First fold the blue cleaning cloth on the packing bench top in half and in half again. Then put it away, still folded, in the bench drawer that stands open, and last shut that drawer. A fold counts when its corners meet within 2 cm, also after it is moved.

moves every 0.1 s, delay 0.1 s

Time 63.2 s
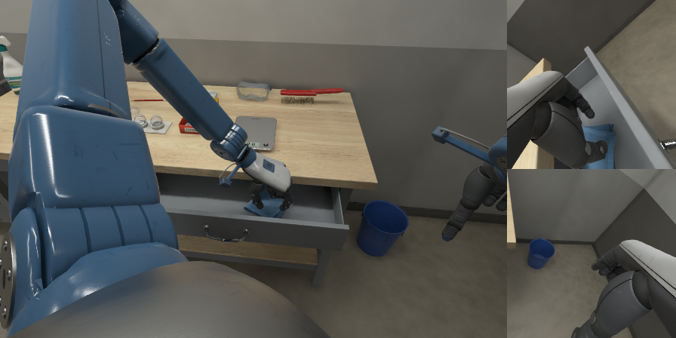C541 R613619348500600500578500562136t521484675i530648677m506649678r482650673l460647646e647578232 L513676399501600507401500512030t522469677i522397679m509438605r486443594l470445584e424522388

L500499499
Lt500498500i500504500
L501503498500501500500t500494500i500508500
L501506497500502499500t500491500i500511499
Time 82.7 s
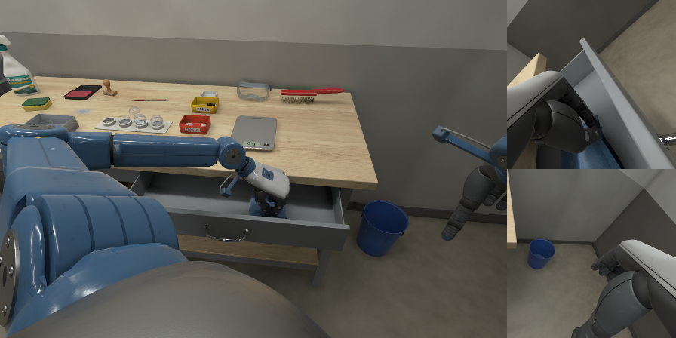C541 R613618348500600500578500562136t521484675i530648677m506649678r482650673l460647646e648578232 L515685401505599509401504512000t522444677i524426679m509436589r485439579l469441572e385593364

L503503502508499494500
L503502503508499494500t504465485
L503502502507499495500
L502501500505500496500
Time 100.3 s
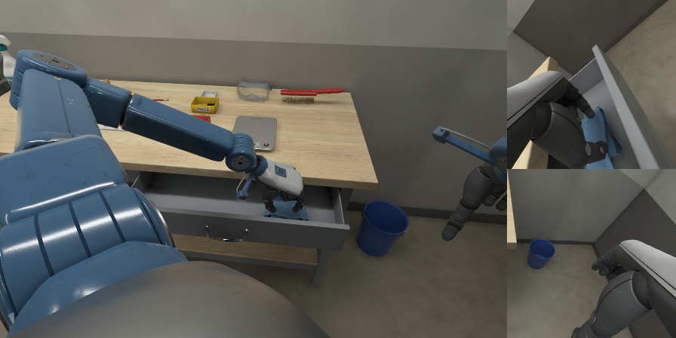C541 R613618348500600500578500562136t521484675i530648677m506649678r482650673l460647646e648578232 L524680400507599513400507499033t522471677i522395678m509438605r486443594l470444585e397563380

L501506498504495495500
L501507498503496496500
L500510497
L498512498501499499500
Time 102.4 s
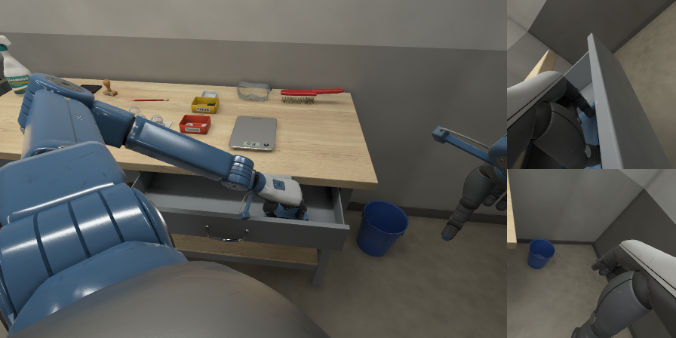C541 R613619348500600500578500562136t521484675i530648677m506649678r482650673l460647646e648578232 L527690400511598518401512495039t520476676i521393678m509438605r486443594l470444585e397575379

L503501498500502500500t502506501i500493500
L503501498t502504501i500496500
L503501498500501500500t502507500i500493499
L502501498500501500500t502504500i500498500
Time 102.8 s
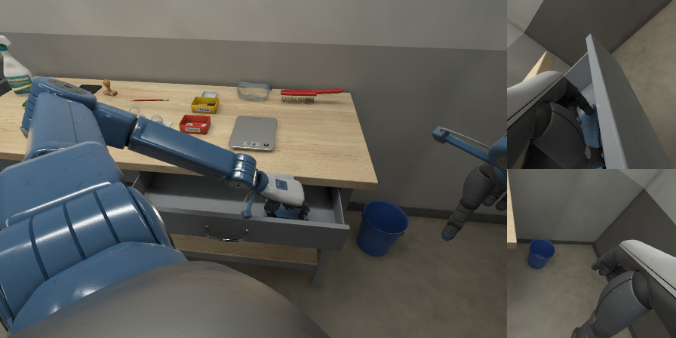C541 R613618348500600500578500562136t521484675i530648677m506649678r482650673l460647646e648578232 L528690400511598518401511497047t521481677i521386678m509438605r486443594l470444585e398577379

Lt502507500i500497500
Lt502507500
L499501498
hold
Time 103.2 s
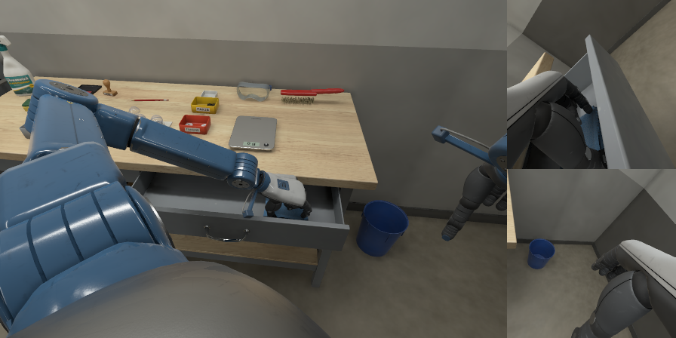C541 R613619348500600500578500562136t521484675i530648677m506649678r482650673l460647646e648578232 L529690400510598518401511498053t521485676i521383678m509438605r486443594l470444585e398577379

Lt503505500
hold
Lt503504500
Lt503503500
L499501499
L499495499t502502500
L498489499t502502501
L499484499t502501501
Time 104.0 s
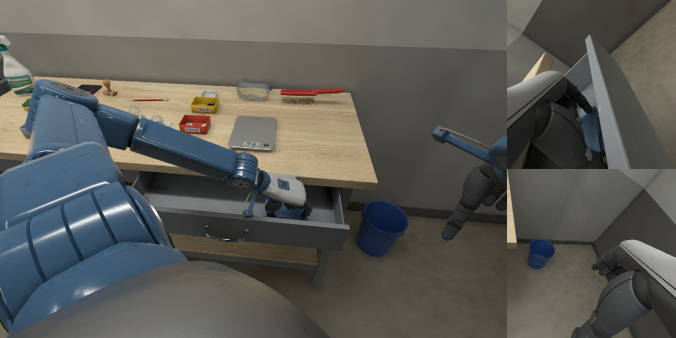C541 R613618348500600500578500562136t521484675i530648677m506649678r482650673l460647646e648578232 L529689400510598518401511498055t522487676i521383678m509438605r486443594l470444585e398577379

L499482498t501499501
L500481497t499497500
L499483498t498497499
L499489498
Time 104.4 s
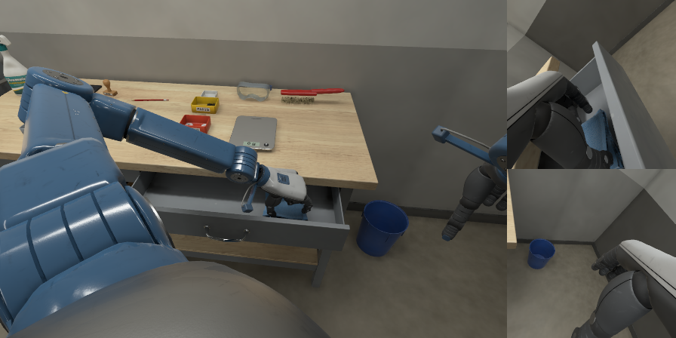C541 R613618348500600500578500562136t521484675i530648677m506649678r482650673l460647646e648578232 L529683400511598518401511498055t523487677i521383678m509438605r486443594l470444585e398570380

Lt499500500i500502500
L498498498499499501500t499497500i500505500
L496498499497498501500t499493500i500509500
L495497500496498501500t500490500i500505500
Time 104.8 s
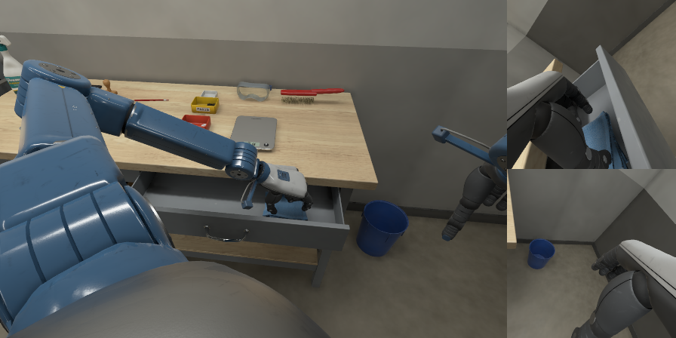C541 R613618348500600500578500562136t521484675i530648677m506649678r482650673l460647646e648578232 L529681400510598517401511497052t522485677i521385678m509438605r486443594l470444585e398568380

L495498500496499501500t500490500i500505500
L495498499497499501500t500496500i500505500
L495498499497498501500t500497500
L495498500497498501500l500500499
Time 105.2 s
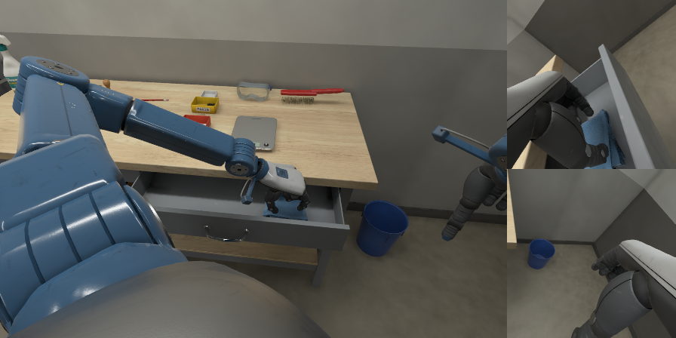C541 R613618348500600500578500562136t521484675i530648677m506649678r482650673l460647646e648578232 L527680400509599512401509495038t521474677i521392678m509438605r486443594l470444585e397566380

L496498501496498501500t501488498i501511498m500500497r500499497l500500497
Lt501479496i502520496m500501495r500500496l500500496
L498499500t500501500i500498500m500500501r500500501l500500501
Lt499509502i499490502
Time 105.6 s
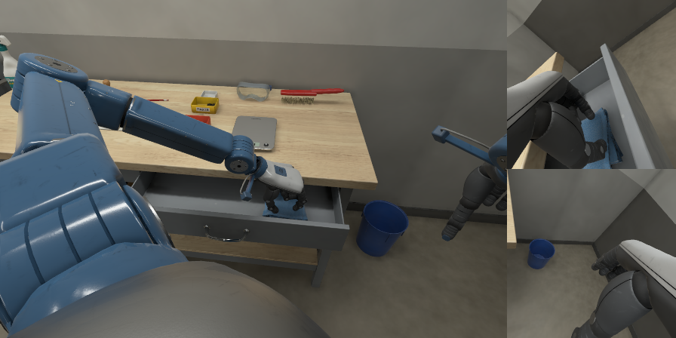C541 R613618348500600500578500562136t521484675i530648677m506649678r482650673l460647646e648578232 L525680400507599508401508492020t522463675i522405676m509439602r486443591l470444582e397565380

Ll500500503
Ll500500502
hold
hold
L498503500501499501500t500493500i500503500
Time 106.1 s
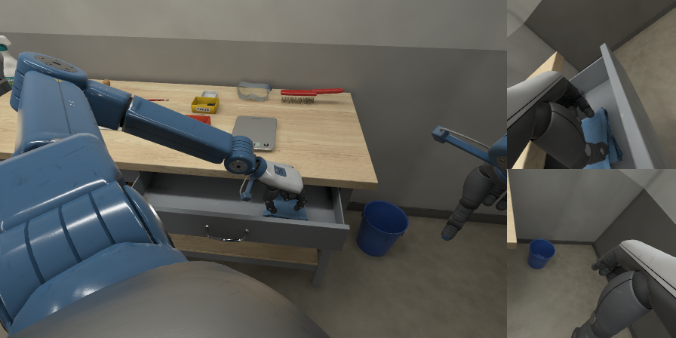C541 R613618348500600500578500562136t521484675i530648677m506649678r482650673l460647646e648578232 L525680400507599509401508492034t521472677i521395678m509438605r486443594l470445585e397564380

L497507499503498501500i500505500l499500500
L496511498503497501500t500494500
L497511497503497500500i500505500
L497510496504497500500t500496499m500500499r500500499l501500499
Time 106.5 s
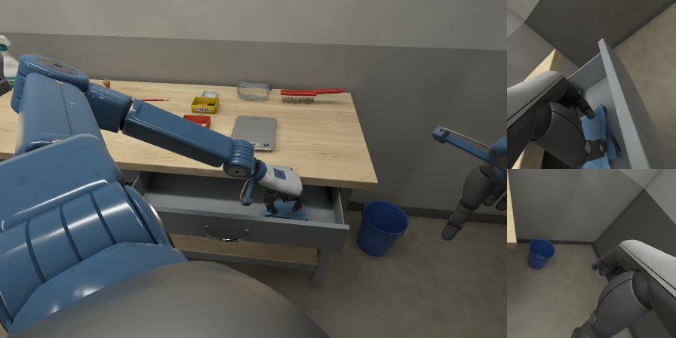C541 R613619348500600500578500562136t521484675i530648677m506649678r482650673l460647646e648578232 L524683400506599513401507490026t521466677i522399678m509438605r486443594l470445585e397566380

L498508496504498501500t501489498i501511498m500500496r500500496l501499497
L498509497503499501500t500501500i499501500m500500501r500500499l501500500
L499510498t500503500i499499500m500500502r500500501l500500501
L499512498t499506501
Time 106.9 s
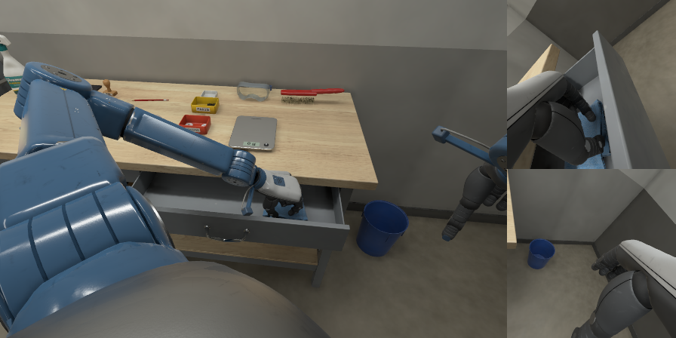C541 R613618348500600500578500562136t521484675i530648677m506649678r482650673l460647646e648578232 L524687400505598517401507488015t522459676i522406677m509439603r486443592l470444583e397570380

L499510498
L499506498
hold
L500502499t501502501
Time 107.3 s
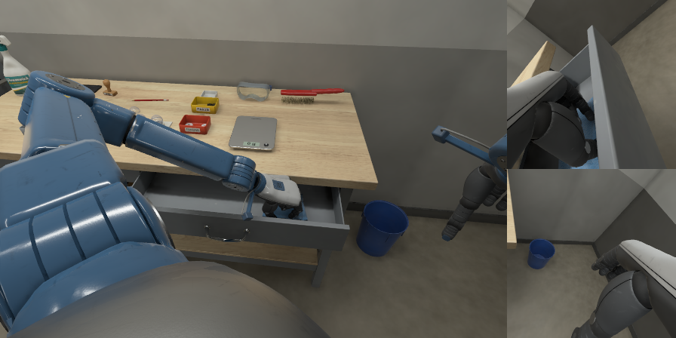C541 R613618348500600500578500562136t521484675i530648677m506649678r482650673l460647646e648578232 L524691400505598518401507488021t521463676i521403678m509439606r486443594l470444585e398573380

L501502499500499500500t501505501i500497501
L502502499t501505501i500496501
L502502499
L502502499t501507500i499493500
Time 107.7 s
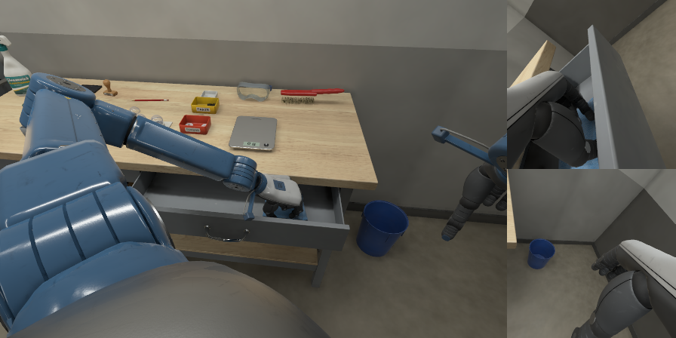C541 R613619348500600500578500562136t521484675i530648677m506649678r482650673l460647646e648578233 L524691400504598518401507487023t521465677i522403678m509439606r486443594l470444585e398574380

L502502499500500500500t501504500i499495500
L503502500t502507500i500491500
L503502500i500493501
L502502499t502508501i500490501
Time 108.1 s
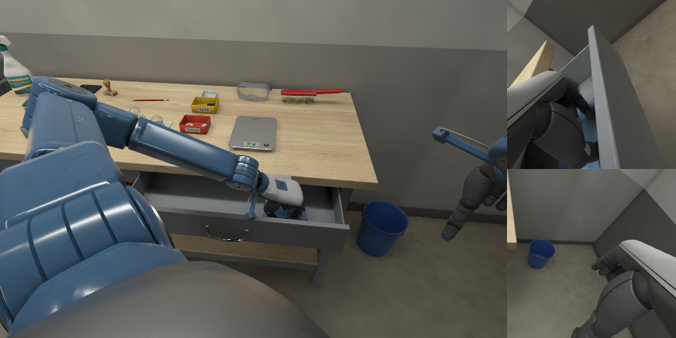C541 R613619348500600500578500562136t521484675i530648677m506649678r482650673l460647646e648578232 L526691400504598518401506487031t521470676i522398678m509438606r486443594l470444585e398577380

L502502499
L502502499t502510500i499489500
L502502499500500500500t502507500i499493500
L502502499t502509500i499491500
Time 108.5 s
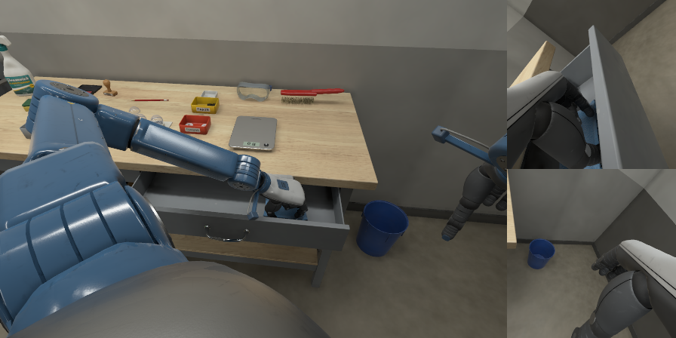C541 R613618348500600500578500562136t521484675i530648677m506649678r482650673l460647646e648578232 L527690400503598518401506487040t521475676i521390678m509438606r486443594l470444585e399578380

L502502499t502509501i500493500
Lt502511500i500490499
Lt502510500
Lt502509500
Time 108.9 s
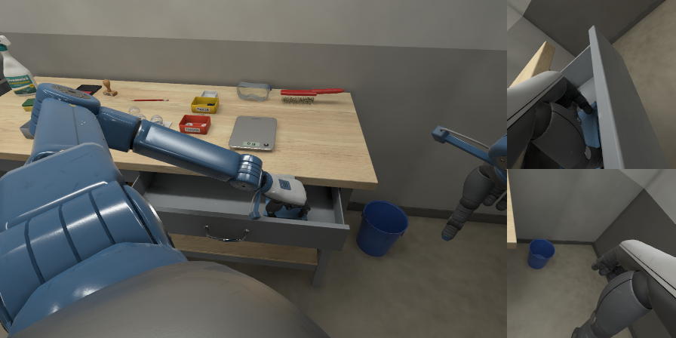C541 R613618348500600500578500562136t521484675i530648677m506649678r482650673l460647646e648578232 L528690400503598518401505487048t521480676i521384678m509438606r486443594l470444585e399579379

Lt502501500i501500500
Lt501487500i501513501m500500497r500500498l500500498
Lt501474498i502525499m500501495r500500496l501500496
Lt503463494i503534495r500500496
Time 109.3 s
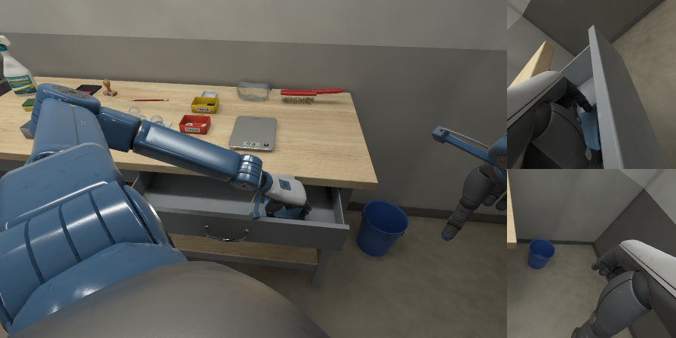C541 R613618348500600500578500562136t521484675i530648677m506649678r482650673l460647646e648578232 L527691400503598518401505487051t521482676i521382678m509438605r486443594l470444584e399579379

Lt503471494i503526495m500500495r500500496l501499496
Lt501487498i500511498m500500495r500500496l501499496
Lt500499501i499500501m500500495r500500496
Lt500500501i499499501m500500496r500499496l500499497
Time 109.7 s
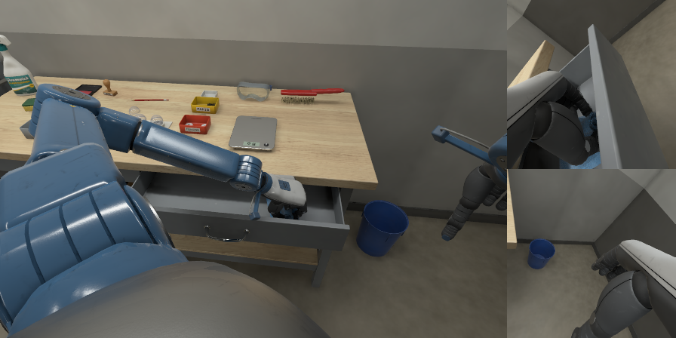C541 R613618348500600500578500562136t521484675i530648677m506649678r482650673l460647646e648578232 L528691400503598518401506487006t522452673i523410675m509439597r486443587l470443578e399579379

Lt500500501m500500496r500499496l500499497
Lt500500501m500500496r500499496l500499497
Lt500501502i500500501
L500500499t500510502i499493502m500500501r499500501l501500501
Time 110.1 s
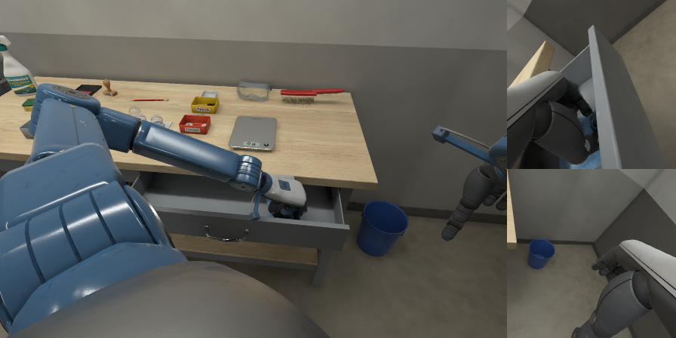C541 R613618348500600500578500562136t521484675i530648677m506649678r482650673l460647646e648578232 L528691400504598518401506487007t522453674i523408676m509439593r486442583l470442575e399579379

L501500499t500525503i499480502m500500509r499501506l501503504
L502500499t500534502i499473501m500499511l501502508
L502501499t500531501i499476500m500500509r500500509l500500505
L501501499t501525499i500488499m500499506r500499506l500500505
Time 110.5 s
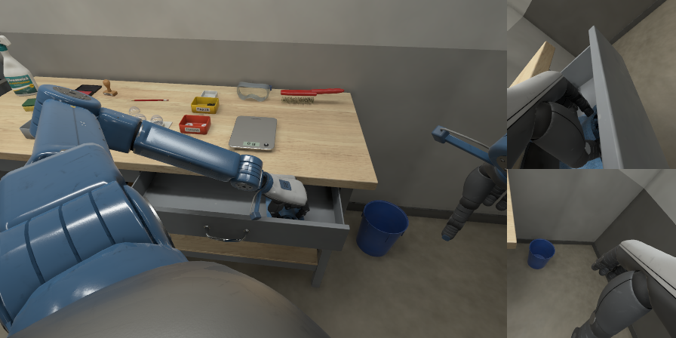C541 R613618348500600500578500562136t521484675i530648677m506649678r482650673l460647646e648578232 L528691400503598518401506487035t520471677i522389678m509439600r486444587l470444579e399580379

L501502500t502518499i500497500r500500503
L501502500t503513499r500500502
L501501499r500500501l500500501
Lt503504500l500500501
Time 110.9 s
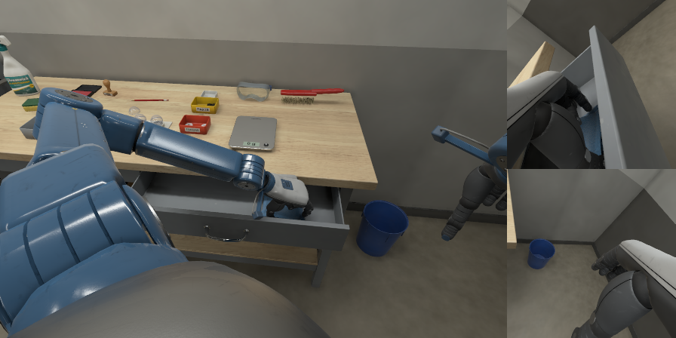C541 R613619348500600500578500562136t521484675i530648677m506649678r482650673l460647646e648578232 L529691401503598518401505487065t520494676i521378678m509438605r486443593l470444584e399582379

L500501498t503501500
Lt503499501
Lt504498501
L499500499t504496501
L499493499t504495501
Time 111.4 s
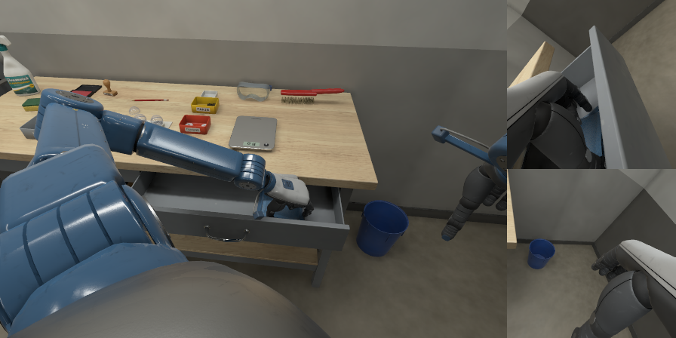C541 R613618348500600500578500562136t521484675i530648677m506649678r482650673l460647646e648578232 L530691401502598518401505487066t521496676i521378678m509438606r486443594l470445584e400582380

L499485498t504494501
L498478498498500499500t503494500
L495476498497502500500t500496500
L491476497495505501500t498499500
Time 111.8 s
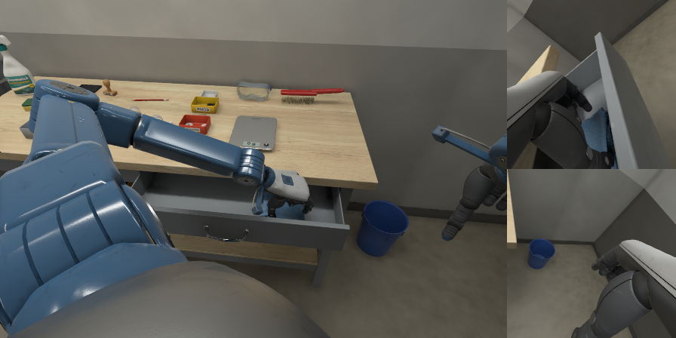C541 R613618348500600500578500562136t521484675i530648677m506649678r482650673l460647646e648578232 L529685400503599516401505487060t524489677i521378678m509438606r486443594l470444584e399577380

L489478496493506501500t497500500
L491485497494505500500
hold
hold
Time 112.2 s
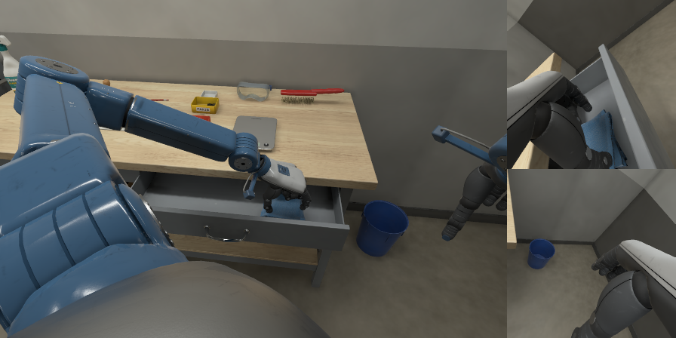C541 R613618348500600500578500562136t521484675i530648677m506649678r482650673l460647646e648578232 L526678399503600509400504494059t522489677i521378678m509438606r486443594l470444584e398566380

hold
L495501500500496499500t500498500i500502500
L490504500500493497500t500494500i500505500
L486507499501492495500t500491500i500509500
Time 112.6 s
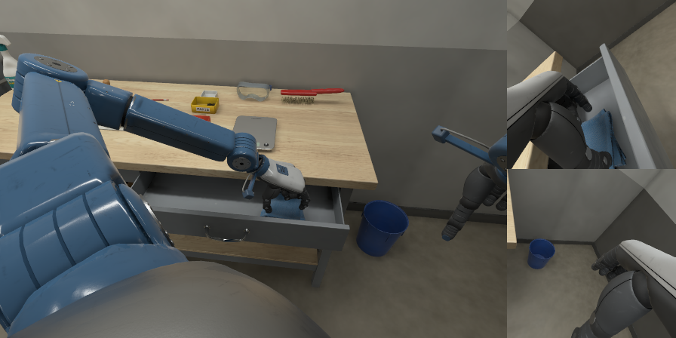C541 R613618348500600500578500562136t521484675i530648677m506649678r482650673l460647646e648578232 L524679400505599509401506490056t522487677i521380678m509438606r486443594l470444584e397563380

L487506498501493495500t500489500i500510500
L492503497500496497500t500490500i500511500
Lt500490500i500511500
Lt499491500i500511500
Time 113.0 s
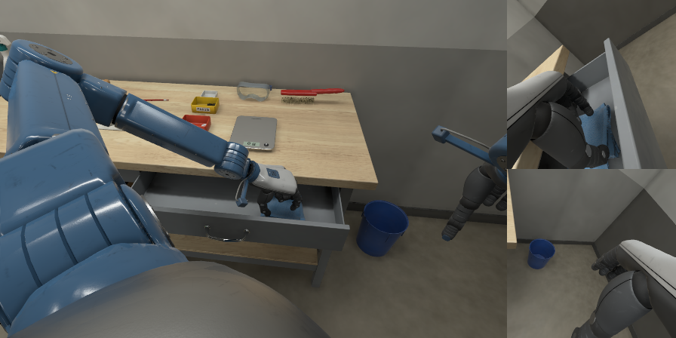C541 R613618348500600500578500562136t521484675i530648677m506649678r482650673l460647646e648578232 L521681400509599510402511483039t522475677i521392678m509438606r486443594l470444584e397559380

Lt500491500i500506500
Lt500497500i500506500
Lt500496500i500504500
Lt500497499i500505499
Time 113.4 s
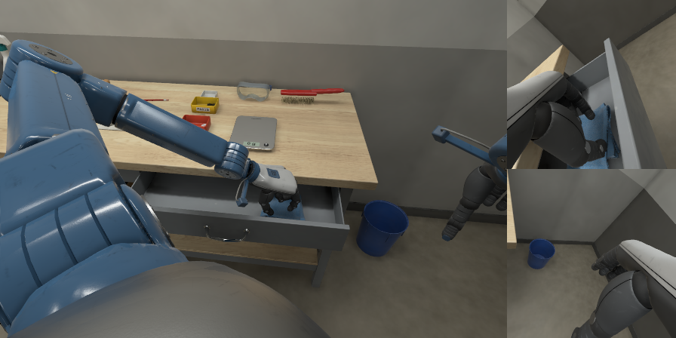C541 R613618348500600500578500562136t521484675i530648677m506649678r482650673l460647646e648578232 L521681399509599510402510483025t521467677i522402678m509438606r486443594l470444584e397559380

Lt501487497i501513497m500500497r500499497l501500498
L499499498t500498500i500501500m499500500r500499500l501500500
L499500498t500497500i500504500m499500499r500500499l500500499
L499506498t499505501i499494501m500500502r500500502l500500501
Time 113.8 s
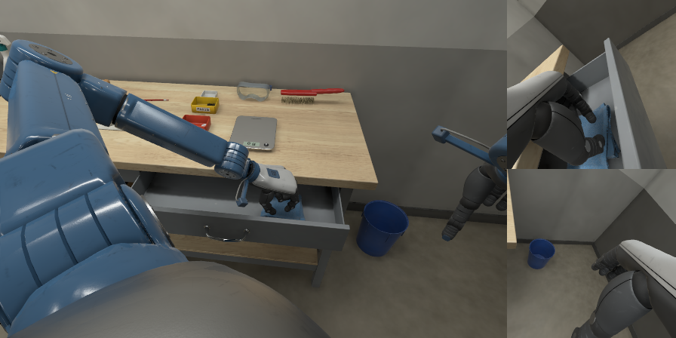C541 R613618348500600500578500562136t521484675i530648677m506649678r482650673l460647646e648578232 L521681400509599510402510483015t522460676i522408677m509438604r486442593l470444584e397559380

L499512497m500500501l500500501
L499515497r500500501
L499515498
L499515498
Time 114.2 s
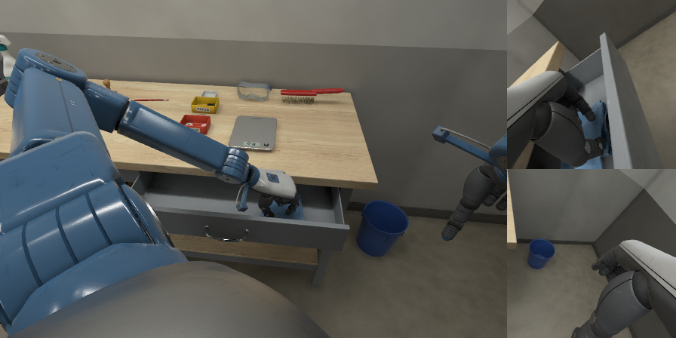C541 R613618348500600500578500562136t521484675i530648677m506649678r482650673l460647646e648578232 L521687399509599509402510483020t521463676i522404678m509438606r486443594l470444585e397565380

L499514498
L499508498
Lt500501501
hold
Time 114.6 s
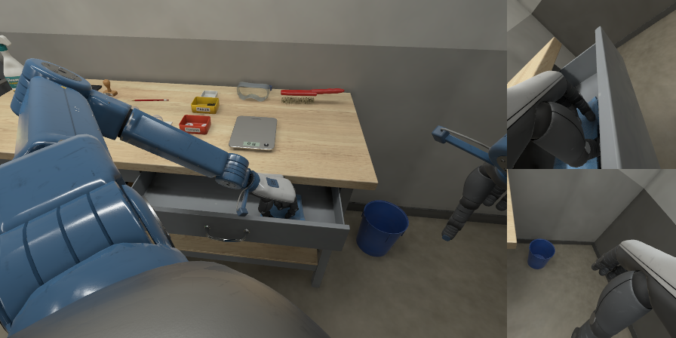C541 R613618348500600500578500562136t521484675i530648677m506649678r482650673l460647646e648578232 L521690399509599510402510483020t521462676i522404678m509438606r486443594l470444585e397568380

hold
L500502499500500501500t501502501
L501503499500500503500t501504501i500497501
L501503498500503503500t501506501i500495501
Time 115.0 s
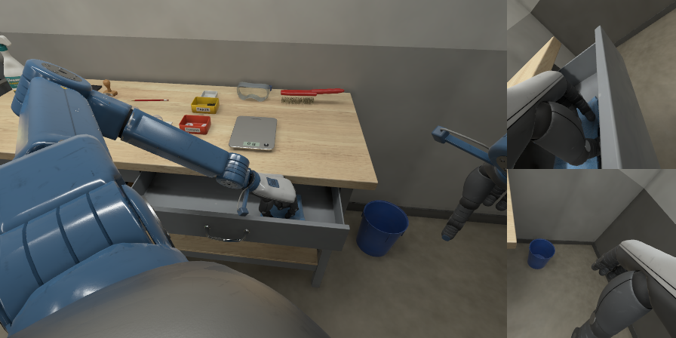C541 R613619348500600500578500562136t521484675i530648677m506649678r482650673l460647646e648578233 L521691400507599510402509483020t521462677i522404678m509438606r486443594l470444585e397568380

L502503497500506501500t500505500i499496500
L503503497500507500500t500509500i499492500
L503502497500506500500t500506500i499495500
L503502497499505501500t500508500i499491501
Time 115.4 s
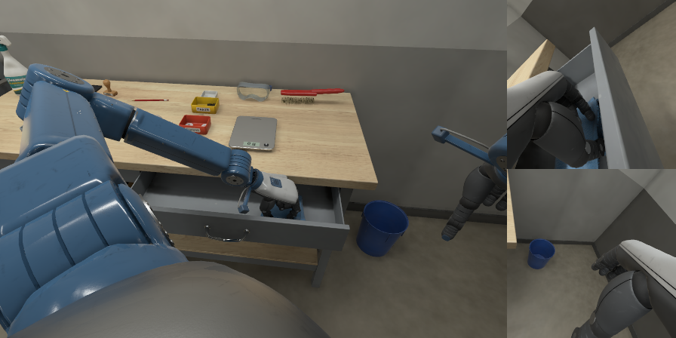C541 R613619348500600500578500562136t521484675i530648677m506649678r482650673l460647646e648578232 L522691399505599509401506490025t521466676i521402677m509438606r486443594l470444585e398570380

L504502496499505501500t500508501i499492501
L504502496500505500500t500511501i499487501
L504502496500505500500t500508501i499489501
L504502496500505500500t501511500i500486500
